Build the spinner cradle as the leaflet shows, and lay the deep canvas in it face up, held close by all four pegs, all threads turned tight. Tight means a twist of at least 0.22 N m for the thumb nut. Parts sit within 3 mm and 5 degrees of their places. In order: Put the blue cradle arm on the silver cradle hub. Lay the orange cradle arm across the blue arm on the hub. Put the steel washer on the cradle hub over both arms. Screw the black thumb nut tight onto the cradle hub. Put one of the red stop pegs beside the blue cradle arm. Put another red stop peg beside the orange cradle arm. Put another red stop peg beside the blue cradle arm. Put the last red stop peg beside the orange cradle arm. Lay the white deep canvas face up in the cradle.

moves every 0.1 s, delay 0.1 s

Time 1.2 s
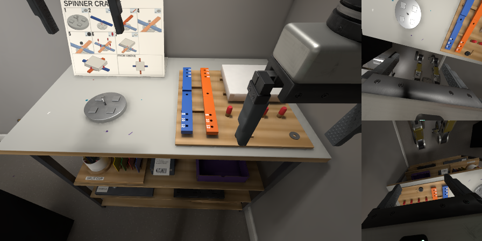C548 R535545280500600500400500501110e598522292 L458529328500600500600500499110e406487280 E500548

hold
R500503500 L500503500
R500510500e500510500 L500510500e500509500
R500518500e500518500 L500518500e500518500
R500521500e500521500 L500521500e500522500
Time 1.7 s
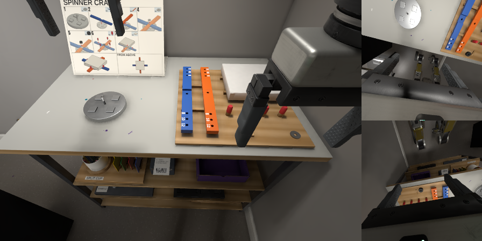C548 R535545280500600500400500501110e598521292 L458529328500600500600500499110e406486280 E500548

R500519500e500519500 L500519500e500520500
R500513500e499514500 L500513500e501515500
R500505500 L500505500
hold
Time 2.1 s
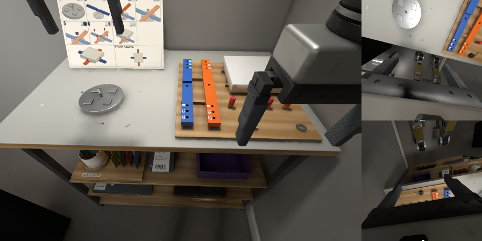C548 R535544280500600500400500501110e598522292 L458529328500600500600500499110e406487280 E500548

hold
hold
hold
B496500506
B488500520
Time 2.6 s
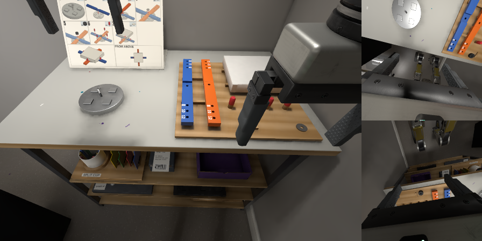C548 R535545280500600500400500501110e598522292 L458529328500600500600500499110e406487280 E500548

B477499537
L498499498 B468499551
R499500499 B462498561
B460498566
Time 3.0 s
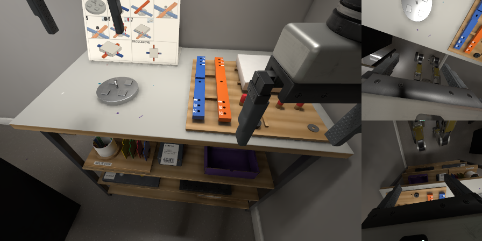C548 R535545280500600500400500501110e598522292 L458529328500600500600500499110e406487280 E500548

L500500499 B461497564
B465498557
B472499545
B482499529
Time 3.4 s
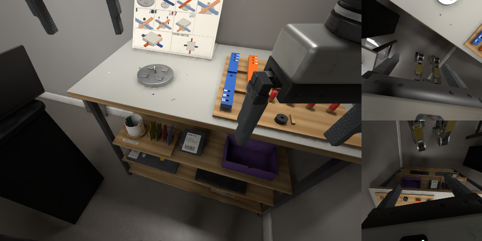C548 R535545280500600500400500501110e598522292 L458529328500600500600500499110e405487280 E500548

R501500501 L501501502 B493499513
L503501503 B501500509
B505500520
L498500500 B507500536
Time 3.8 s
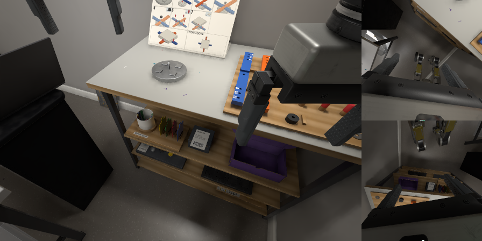C548 R535545280500600500400500501110e598522292 L458529328500600500600500499110e405487280 E500548

B509501550
R499500500 B511501561
B512501568
B512501571
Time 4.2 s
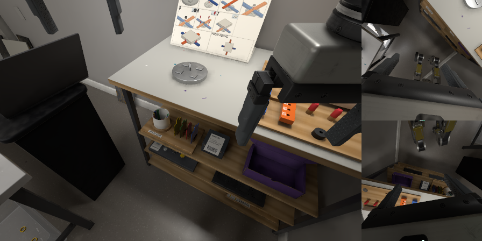C548 R535545280500600500400500501110e598522292 L458529328500600500600500499110e405487280 E500548

R500500500 B512501571
B511501567
B510501560
B508500550
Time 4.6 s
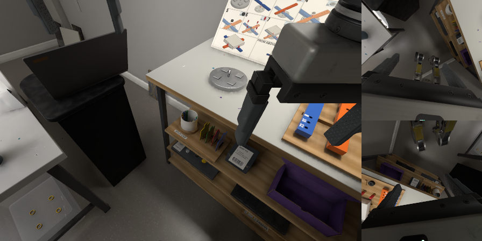C548 R535545280500600500400500501110e596522295 L458529328500600500600500499110e404487278 E500548

B506500537
L501500500 B504500522
B503500506
R501500499 L501500500 B510500490
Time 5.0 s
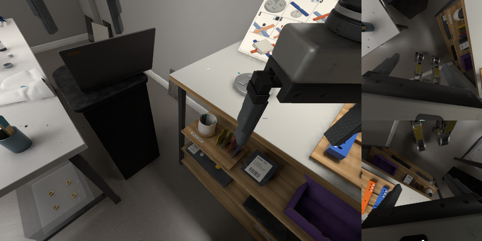C548 R535545280500600500400500501110e598522292 L458529328500600500600500499110e406487280 E500548

B524499474
L502501503 B539499459
B550498448
B557497442
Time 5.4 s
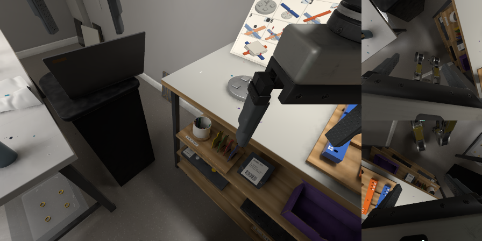C548 R535544280500600500400500501110e600522293 L458528328500600501600500499110e407487285 E500548

R501500500 B558497440
B555497443
B548498450
B537498461
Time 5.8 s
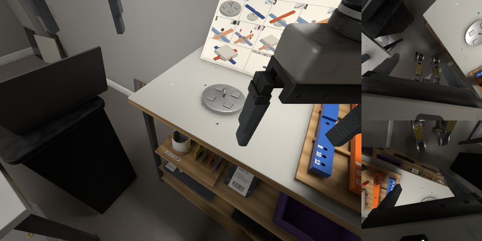C548 R535545280500600500400500501110e598522292 L458529329500600500600500499110e406487280 E500548

B523499475
hold
L499499497
hold
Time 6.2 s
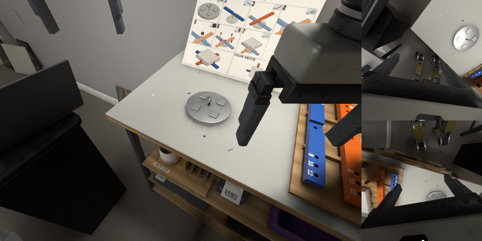C548 R535545280500600500400500501110e598522291 L458529328500600500600500499110e406487280 E500548

hold
R500501502
hold
hold
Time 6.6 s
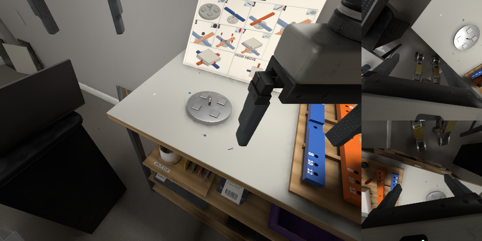C548 R535545280500600500400500501110e598522292 L458529328500600500600500499110e406487280 E500548

hold
E497499
E479496
E449490
E415483
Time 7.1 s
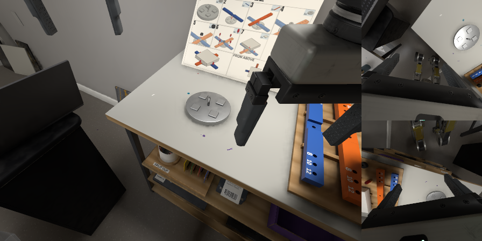C548 R534545281500600500400500499110e597522294 L456529327500600500600500501110e405487278 E499548

E391478
E383476
E393478
E421484
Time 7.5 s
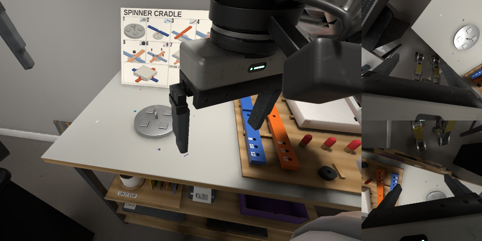C544 R515546288500600500406500465110e569524322 L426530306500600500594500535110e394489243 E479544

hold
hold
hold
hold
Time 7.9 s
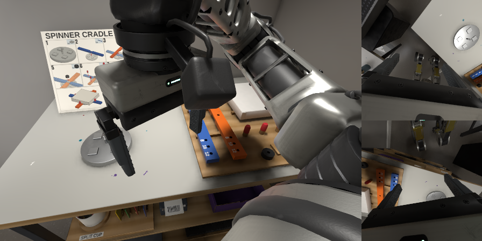C540 R494548289500600500423500436110e535525339 L404532277500600500577500564110e395490206 E460540

hold
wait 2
R503505511500503500460e519499501 L500504501501501500460
R506511524500505500460e540498501 L500509503503502500460
R510518539500508500463e558498497 L500516506505503500460
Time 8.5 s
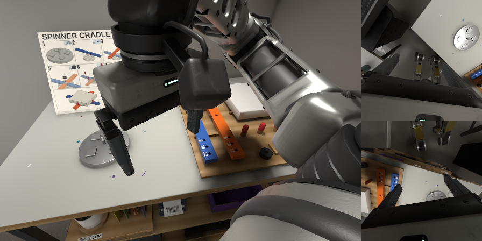C540 R494549291500600500422500437093e537525340 L404532276500600501577500564109e395490206 E460540

R513523549500511500500e565499491 L499522508507504499478
R515525554500513500500e561507488 L499527510509505499500
R515525556500513501500 L498530511510506500500
R515526556501512500500 L498532511511506500500
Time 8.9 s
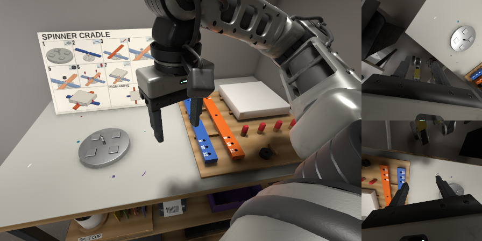C540 R499556308500600499415500448070e563526336 L404540279501600509580494560056e391495203 E460540

R514526556501512500500 L499531511511506500500
R514525555501513500500 L499528510509505500500
R514525555501513500500 L499524509508505500500
R513524551501511500500 L499519507507504500500
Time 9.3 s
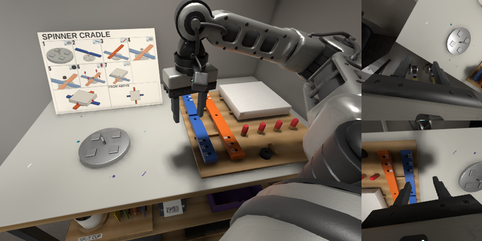C540 R506569335500600499406500467056e576532331 L403555284503597525585484550056e387503200 E460540

R511521545501510500500 L499515505505503500500e498505496
R508515533501507500500 L499510504503501501500e499502498
R505509520501505500500 L500506503502501501500e499502499
R501504509
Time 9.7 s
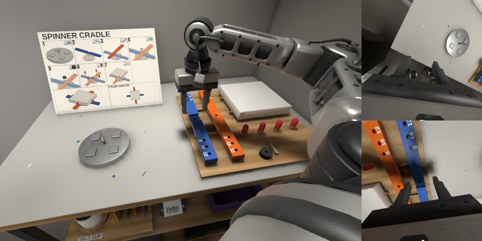C540 R511578353500600500402500481056e579534330 L403561287504594533588481544056e386506198 E460540

R500501503 L500501499
R499500500500500500500
L500500500
hold
R500500500
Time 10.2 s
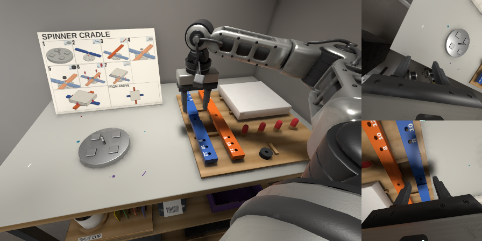C540 R512579356500600500401500483056e578534330 L403562287504594534588481544056e386507198 E460540

R501505504
R503514509
R503522511
R503527509
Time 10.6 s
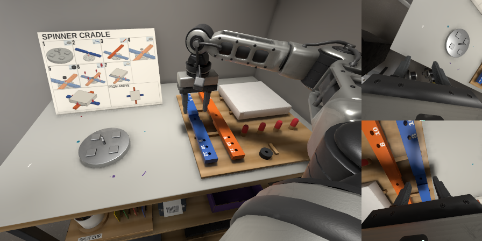C540 R513583358500600500401500483056e579535330 L403562287504594534588481544056e386507198 E460540

R502526505
R501521502500499500500
R500514500
hold
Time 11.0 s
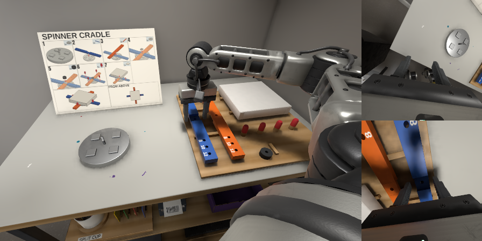C540 R513593360500600500402500482056e579537330 L403562287504594534588481544056e386507198 E460540

hold
hold
hold
R500500500500500500460
R500500500500500500460
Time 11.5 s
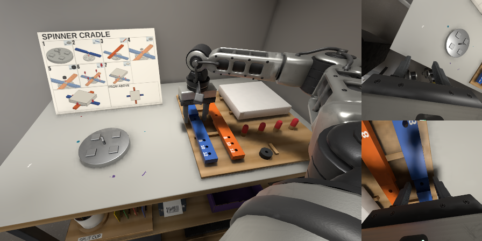C540 R513594360500600500402500482055e579538330 L403562287504594534588481544056e386507198 E460540

R500500500500500500460
R500500500500500500490
R500498500500500500490
R500489500500500500490
R498477499500502500500
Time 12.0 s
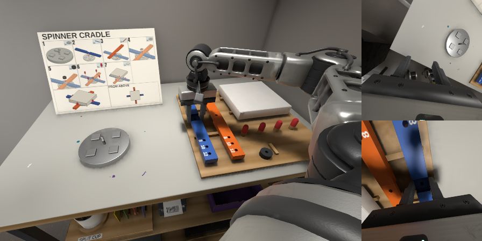C540 R513593360500600500402500482036e579538329 L403562287504594534588481544056e386507198 E460540

R487468494500509500500
R473466488500518500500e481492511
R459477481500527500500e469495515
R451492476500533500500e462499516
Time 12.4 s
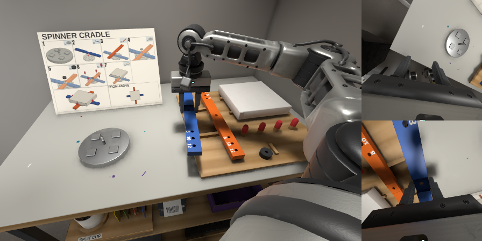C540 R505580357500600500400500502036e574535332 L403562287503594534588481544056e386507198 E460540

R447500474500536500500
R447500474500536500500
R447499474500536500500
R447500474500537501500
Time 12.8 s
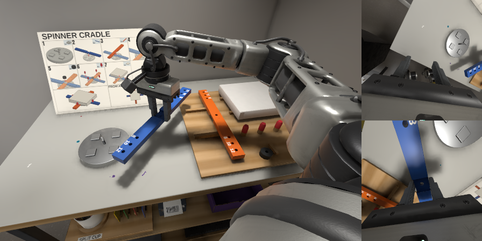C540 R482580345501600500415501552036e556536339 L403562287503594534588481544056e386507198 E460540

R447501474501537501500
R448503474500536501500
R453506476500533501500
R460508480500529500500
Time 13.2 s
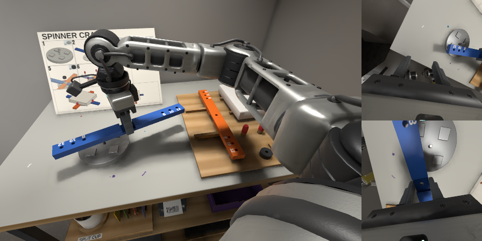C540 R462580335500600500449500586036e533537340 L403562287503594534588481544056e386507198 E460540

R472508486500521500500
R483506492500513501500
R493503497500506501500
hold
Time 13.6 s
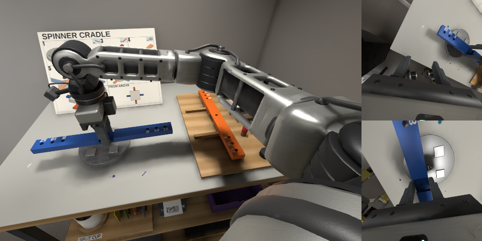C540 R449584329500600500481500598036e520538337 L403562287503594534588481544056e386507198 E460540

hold
R492500506
R484501512
R482501513500501500500
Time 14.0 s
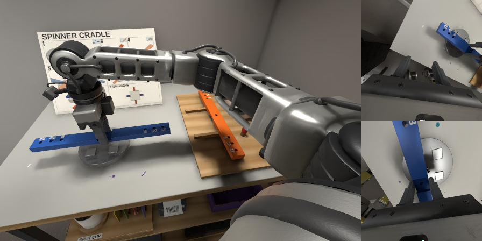C540 R447584330500600500481500598036e518538337 L403562287503594534588481544056e386507198 E460540

R486501511
R492502506
R497505502501500500500
R500506500
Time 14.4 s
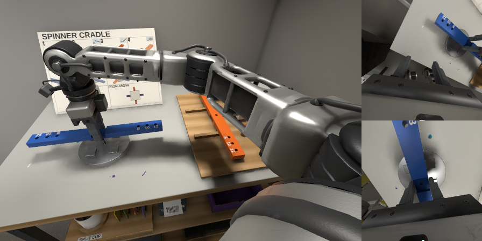C540 R441585334500600500482500598036e513538335 L403562287504594534588481544056e386507198 E460540

R500505500
R500503500
hold
hold
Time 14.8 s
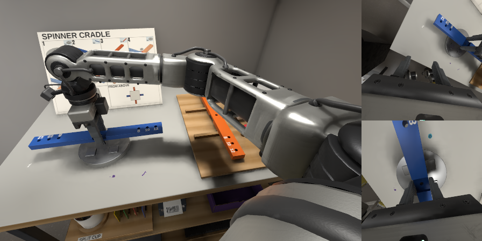C540 R441588335500600500482500598036e513539335 L403562287504594534588481544056e386507198 E460540

hold
R500504500
R500510500
R501513500
R501513500
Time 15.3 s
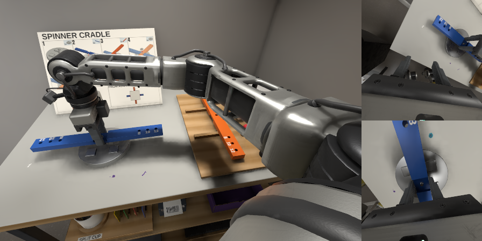C540 R441590334500600500482500598036e513540334 L403562287504594534588481544056e386507198 E460540

R500510500
R500506500
R500504500
R500503500
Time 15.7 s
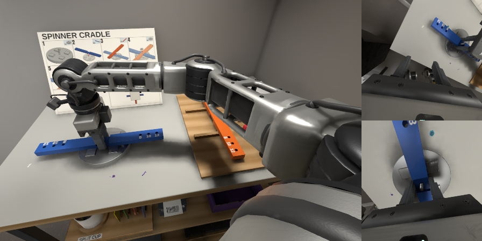C540 R441594334500600500482500598036e513542334 L403562287504594534588481544056e386507198 E460540

hold
hold
R500501500500500500520
hold
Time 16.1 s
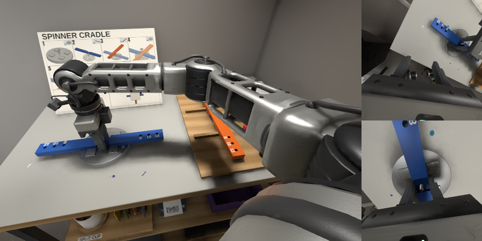C540 R441595335500600500482500598038e513543334 L403562287504594534588481544056e386507198 E460540

hold
hold
R500492499
R500480499
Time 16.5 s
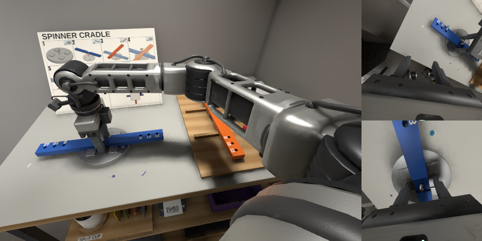C540 R441595335500600500482500598056e513543334 L403562287504594534588481544056e386507198 E460540

R505465501500503500500
R514453504500508500500
R530457508500515500500
R548475511500524500500
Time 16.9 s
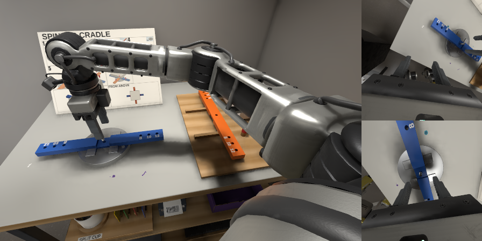C540 R445579335500600500490500600056e516536336 L403562287504594534588481544056e386507198 E460540

R559490514499530499500
R563498515499532499500
R563500514500533500500
R564501514500533500500e564499496
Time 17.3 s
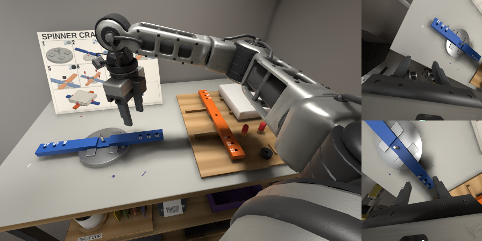C540 R471574341500600500534500594056e538535340 L403562287504594534588481544056e386507198 E460540

R564501515500532499500e561496491
R563501515499532499500
R562502515499533500500
R563503514500532500500
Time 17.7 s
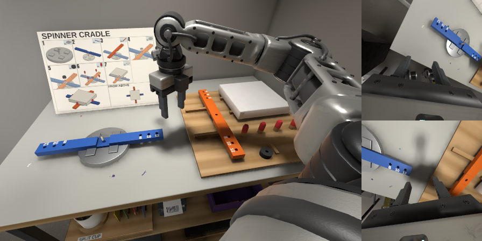C540 R495574347500600500570500571056e565534336 L403562287504594534588481544056e386507198 E460540

R560504513500530499500
R555504513500528499500
R544504511500523499500
R530503507500516500500
